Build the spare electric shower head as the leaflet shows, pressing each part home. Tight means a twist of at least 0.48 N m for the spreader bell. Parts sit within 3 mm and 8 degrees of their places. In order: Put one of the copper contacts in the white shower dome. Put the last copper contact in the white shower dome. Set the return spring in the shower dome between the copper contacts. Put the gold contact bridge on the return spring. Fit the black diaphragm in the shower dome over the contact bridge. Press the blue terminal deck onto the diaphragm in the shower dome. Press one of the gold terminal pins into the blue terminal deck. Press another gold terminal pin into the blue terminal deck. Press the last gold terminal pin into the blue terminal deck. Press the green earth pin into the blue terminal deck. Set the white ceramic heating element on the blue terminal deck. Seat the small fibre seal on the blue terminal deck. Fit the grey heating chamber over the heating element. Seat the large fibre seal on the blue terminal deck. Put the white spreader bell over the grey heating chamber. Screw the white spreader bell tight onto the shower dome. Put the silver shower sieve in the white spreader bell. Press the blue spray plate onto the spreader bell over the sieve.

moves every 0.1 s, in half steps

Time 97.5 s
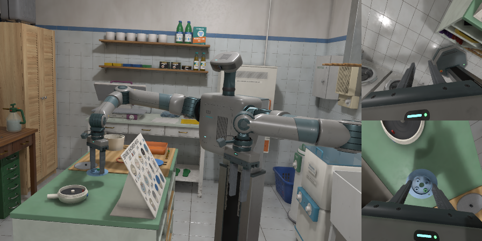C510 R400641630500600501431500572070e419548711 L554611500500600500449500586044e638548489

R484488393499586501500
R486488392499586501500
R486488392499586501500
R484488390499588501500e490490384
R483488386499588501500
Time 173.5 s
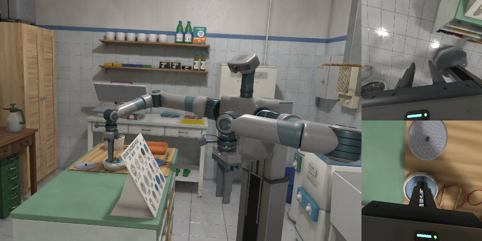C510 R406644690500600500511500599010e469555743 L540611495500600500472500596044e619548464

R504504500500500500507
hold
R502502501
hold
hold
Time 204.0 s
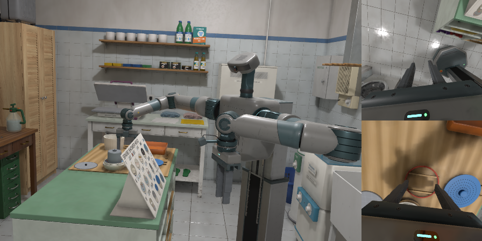C510 R424647724500600500600500493090e495560767 L540611495500600500472500596044e619548464

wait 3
R501496498
hold
hold
R503516499
R504532497
R504540497
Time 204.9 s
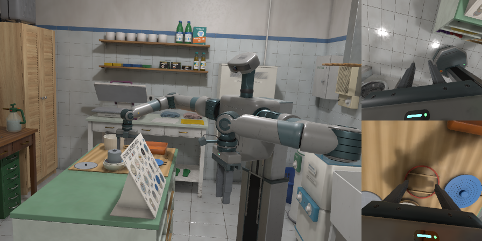C510 R424649723500600500600500493090e494560767 L540611495500600500472500596044e619548464

R503534499
R503522499
hold
hold
R502498501499500502505
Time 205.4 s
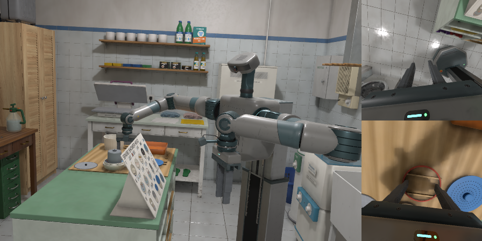C510 R424654723500600500600500493090e493561766 L540611495500600500472500596044e619548464

hold
R502498501500500500506
hold
hold
hold
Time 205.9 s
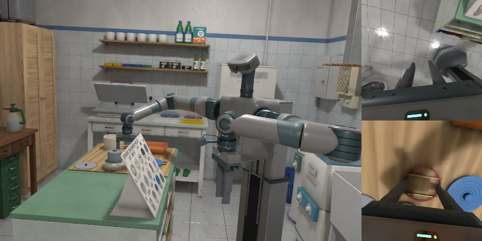C510 R424654723500600500600500493098e493561766 L540611495500600500472500596044e619548464

R503468499
R501436498500496500500
R498400495500492500500
R498382487500488500500
R496374478500484500500
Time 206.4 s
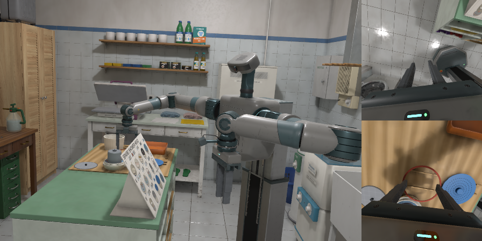C510 R424639722500600500600500497098e495559767 L540611495500600500472500596044e619548464

R492378464500480500500e482476488 Le496500503
R485390442502474501500
R477408420502468501500
R471436398500462500500
R466468389501458498500
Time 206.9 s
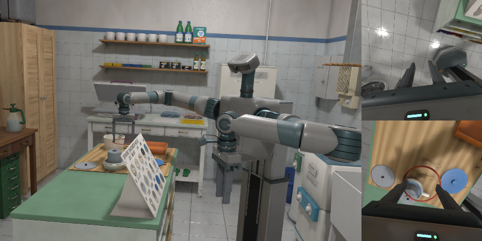C510 R420621710499600500599501515098e488554762 L540611495500600500472500596044e619548464

R466496382501458498500
R466510382500458500500
R472524399499466502500
R480528423499474502500
R491522454
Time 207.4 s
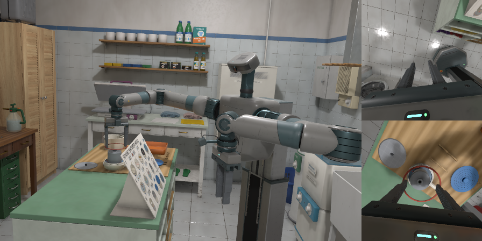C510 R413624688500600501591500542098e474552749 L540611495500600500472500596044e619548464

R496512478
hold
hold
hold
R495510513500498500500
R490524522
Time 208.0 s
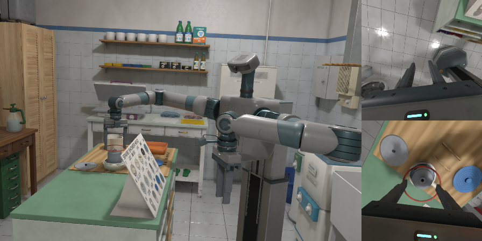C510 R412625686500600500590500543098e472553747 L540611495500600500472500596044e619548464

R491544525e500506500
R496560516
R499568506
R501570503
R502558501
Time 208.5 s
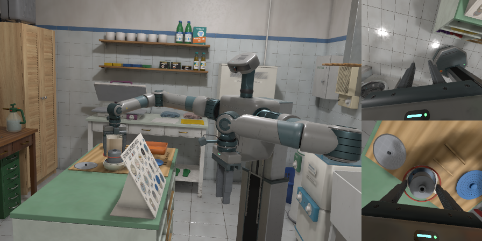C510 R411637689500600500590500544098e472555747 L540611495500600500472500596044e619548464

R502542501
R503528499
R504520500
R503512499
hold
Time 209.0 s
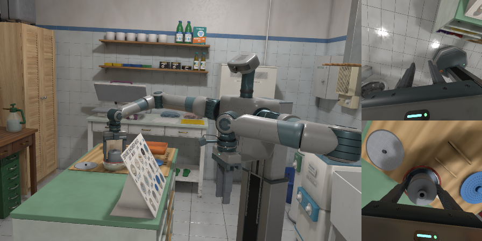C510 R411644689500600500590500544098e471557746 L540611495500600500472500596044e619548464

R502500501
hold
hold
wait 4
R502498501500500500493
hold
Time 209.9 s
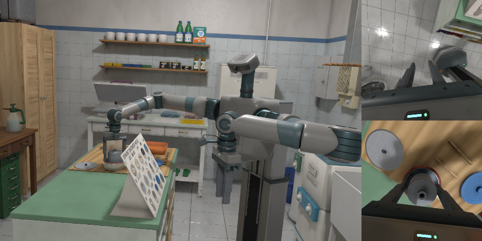C510 R411644689500600500590500544098e471558746 L540611495500600500472500596044e619548464

hold
hold
R502498501500500500534
R502496501
hold
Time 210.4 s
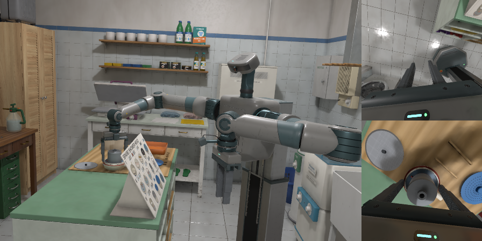C510 R411644689500600500590500544125e471558746 L540611495500600500472500596044e619548464

hold
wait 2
R502500501
R502506501
R502512501
R503516499
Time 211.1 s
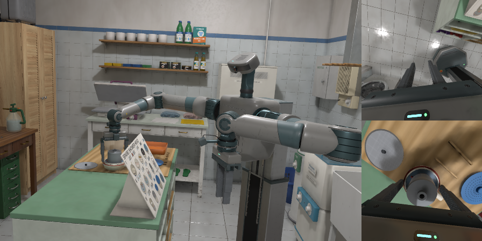C510 R411645689500600500590500544125e471558746 L540611495500600500472500596044e619548464

R503512499
hold
R502502501
hold
hold
R503474504
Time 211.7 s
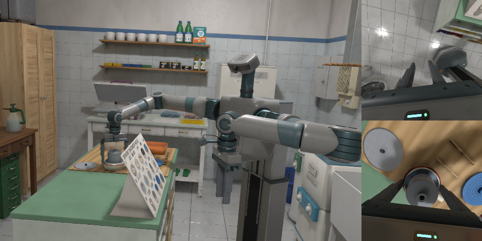C510 R411646689500600500590500544125e471558746 L540611495500600500472500596044e619548464

R499452511
R486442531
R475454555
R464484580
R457512593
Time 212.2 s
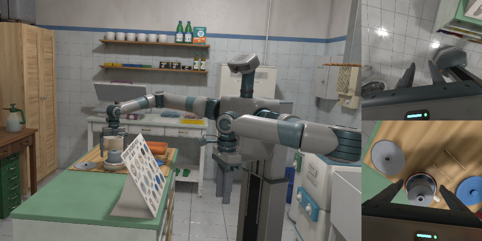C510 R409639695500600500590500544125e473557749 L540611495500600500472500596044e619548464

R463538578e502510505
R476552553e497510496
R488542527
R496522512501500503500
hold
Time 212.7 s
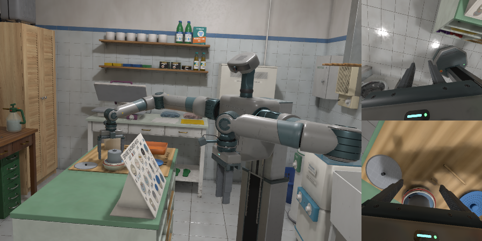C510 R402647707500600500590500544125e474559749 L540611495500600500472500596044e619548464

hold
hold
hold
B499497500
B498487500
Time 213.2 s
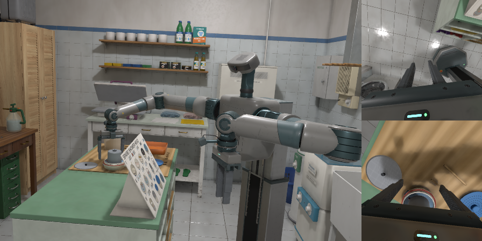C510 R402647707499600500590500544125e474559750 L540611495500600500472500596044e619548464

B495473500
B493460500
B491449499
B489442499
B488439499
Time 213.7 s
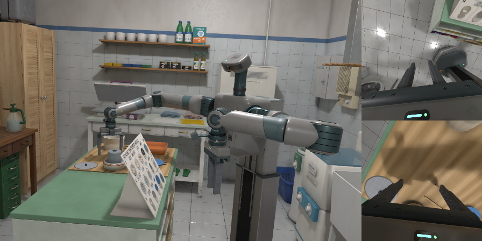C510 R396647730500600500590500544125e468559772 L534610517500600500473500596044e612548486

B489440499
B490445499
B492453499
B494464499
B496477500
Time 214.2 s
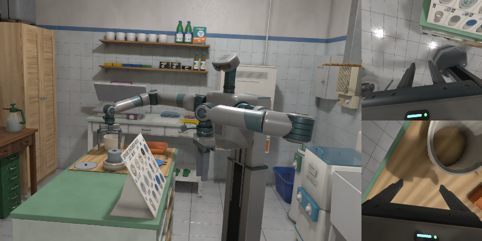C510 R389647757500600500590500543125e461559798 L526610545500600499473501596044e605548512

hold
hold
hold
hold
hold
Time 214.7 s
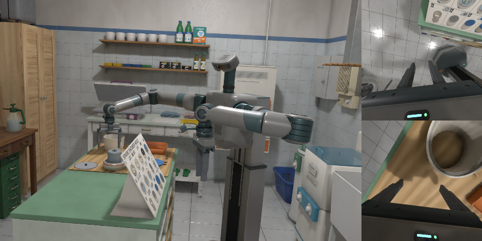C510 R389646758499600500590500543125e460559800 L526611545500600500473500596044e605548514

R501502507
hold
hold
hold
R502466501500490500463
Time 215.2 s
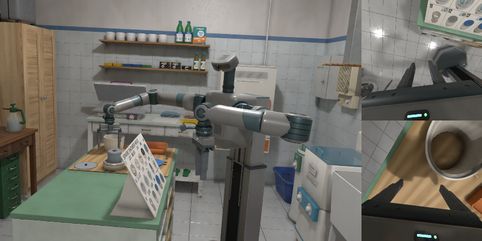C510 R389647759500600500590500543125e461559801 L526611546500600500473500596044e604548514

R502434508500478500500
R503400520500462500500
R505386534500450500500
R506396553500436500500
R506416566500426500500
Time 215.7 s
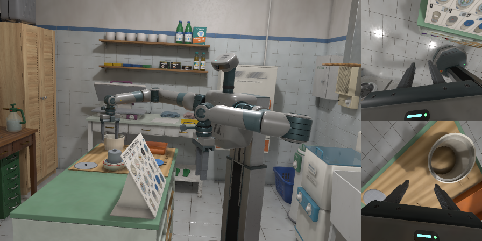C510 R389630763499600500576501565088e464555804 L526611546500600500473500596044e604548514

R507446576500420500500
R508468579500418500500
R507484581501418498500
R507494581502418501500
R506506582502418501500
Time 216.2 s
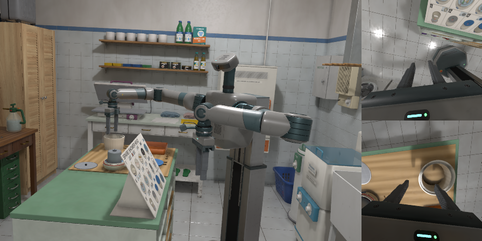C510 R390623779500600499528501596088e470555810 L526611546500600500473500596044e604548514

R508518583502420501500
R506532569500432500500
R506542553500448500500
R505536530500468500500
hold
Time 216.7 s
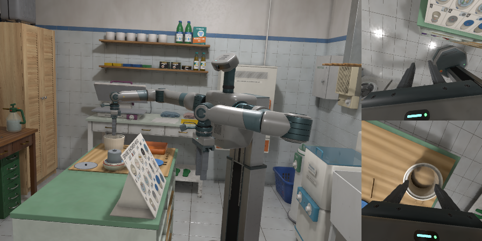C510 R391629792500600499484501599088e473557813 L526611546500600500473500596044e604548514

R503506504502494501500
hold
hold
hold
R502498501500480500500
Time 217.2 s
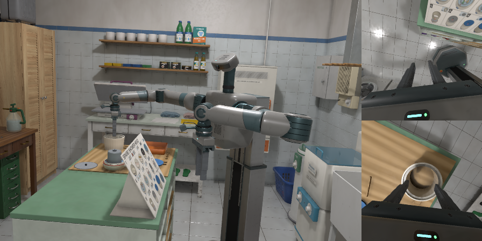C510 R391630793500600500481500598088e474557813 L526611546500600500473500596044e604548514

R502500501500458500500e496494495
R501502498500440500500
R501504498500434500500
R501512498500438500500
R503520499500446500500
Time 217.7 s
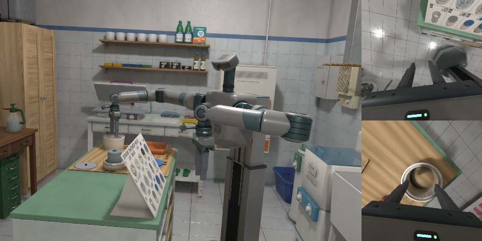C510 R390631793500600500448500585088e473556812 L526611546500600500473500596044e604547514

R503534499500464500500
R503546499
R502546501
R502538501
R503522499
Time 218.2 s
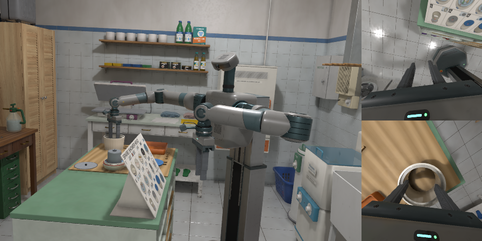C510 R390640793500600500435500576088e472558812 L526611546500600500473500596044e604547514

hold
R503500499
R502498501499500502509
hold
R503498499500500500506
